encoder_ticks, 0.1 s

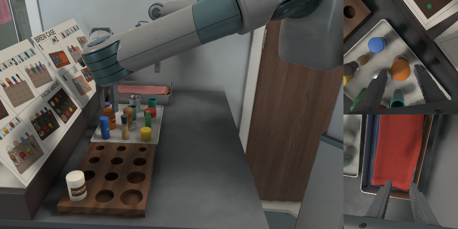R joints 78 -12 -87 35 79 -83 -2, 733 103 143, 0 0 -100, 75 -66 0, 39. L joints 49 57 -57 93 69 -89 -44, 587 449 96, 0 0 -100, 96 27 0, 60. Torso joints 794. Base. Camera -319 894 571, 68 -57 -46, -64 -77 1
2940,1915,1060,2442,2948,1099,2021,39,2610,2700,1404,3105,2834,1041,1542,60,794,0,0,2048

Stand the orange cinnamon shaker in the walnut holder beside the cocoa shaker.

2940,1915,1060,2442,2948,1099,2021,39,2601,2699,1403,3104,2828,1051,1551,60,794,0,0,2048
